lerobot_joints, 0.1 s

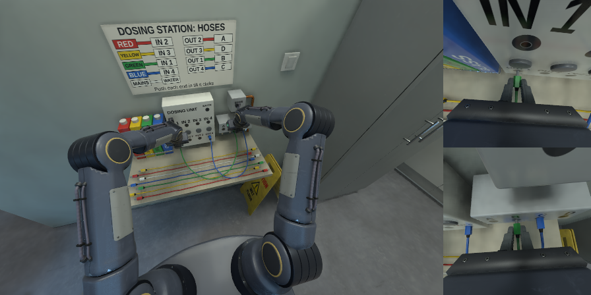R joints 4 42 2 77 -34 29 16, 683 -255 143, 56 1 -83, 1 -100 0, 14. L joints -17 56 -2 71 -43 35 43, 682 66 98, 50 0 -87, 0 -100 0, 16. Torso joints 492. Base. Camera 50 -20 706, 66 -17 -73, -25 -97 0
{"right_j1.pos": 3.7, "right_j2.pos": 41.8, "right_j3.pos": 1.9, "right_j4.pos": 77.5, "right_j5.pos": -34.2, "right_j6.pos": 28.9, "right_j7.pos": 16.0, "right_grip.pos": 13, "left_j1.pos": -17.0, "left_j2.pos": 56.3, "left_j3.pos": -2.1, "left_j4.pos": 70.7, "left_j5.pos": -43.3, "left_j6.pos": 35.4, "left_j7.pos": 43.2, "left_grip.pos": 14, "t1.pos": 492.4, "forward.pos": 0.0, "left.pos": 0.0, "turn_left.pos": 0.0}

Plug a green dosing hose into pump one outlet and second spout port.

{"right_j1.pos": 4.0, "right_j2.pos": 42.7, "right_j3.pos": 2.5, "right_j4.pos": 75.6, "right_j5.pos": -33.8, "right_j6.pos": 29.9, "right_j7.pos": 15.3, "right_grip.pos": 0, "left_j1.pos": -16.2, "left_j2.pos": 57.2, "left_j3.pos": -1.4, "left_j4.pos": 68.8, "left_j5.pos": -42.7, "left_j6.pos": 36.3, "left_j7.pos": 41.7, "left_grip.pos": 0, "t1.pos": 492.1, "forward.pos": 0.2, "left.pos": 0.0, "turn_left.pos": 0.0}
